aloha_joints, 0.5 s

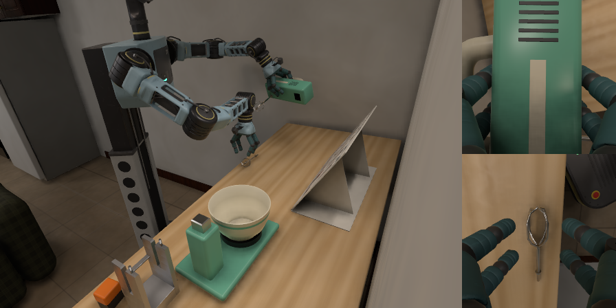R joints 51 17 -76 87 -126 97 97, 419 -41 78, -7 -10 -99, -86 51 0, 44, tips 19 -30 131, 19 30 131, -19 31 131, -19 -30 131. L joints 79 48 -79 100 -118 66 -86, 612 171 286, 56 -15 -82, -67 -67 -33, 64, tips 19 38 130, 19 -42 131, -19 -42 131, -19 38 131. Torso joints 772. Base. Camera 459 -1097 625, -8 88 -47, 100 5 -8
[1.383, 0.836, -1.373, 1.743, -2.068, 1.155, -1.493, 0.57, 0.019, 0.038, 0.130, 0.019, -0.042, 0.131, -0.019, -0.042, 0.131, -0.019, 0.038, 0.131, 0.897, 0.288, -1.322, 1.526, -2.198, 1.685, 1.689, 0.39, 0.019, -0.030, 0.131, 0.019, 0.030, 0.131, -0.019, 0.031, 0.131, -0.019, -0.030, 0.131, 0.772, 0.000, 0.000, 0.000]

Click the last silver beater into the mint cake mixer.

[1.385, 0.840, -1.371, 1.751, -2.069, 1.157, -1.489, 0.44, 0.019, -0.005, 0.114, 0.019, 0.023, 0.095, -0.019, 0.023, 0.094, -0.019, -0.023, 0.096, 0.850, 0.262, -1.368, 1.421, -2.254, 1.575, 1.657, 0.31, 0.019, -0.025, 0.131, 0.019, 0.025, 0.131, -0.019, 0.026, 0.131, -0.019, -0.026, 0.131, 0.772, 0.000, 0.000, 0.000]
